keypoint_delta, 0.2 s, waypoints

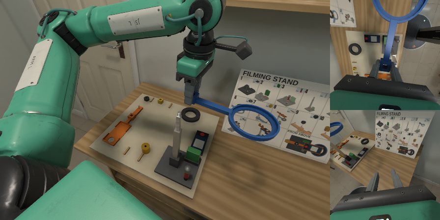R 458 325 74, -15 62 77, 98 0 18, 36. L 73 266 347, 0 100 1, -54 1 -84, 29. Base. Head 34 42. Camera 600, 0 67 74, 100 0 0

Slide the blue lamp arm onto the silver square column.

R500500501500500499500500499 L474498482518499521483500474 B500500500
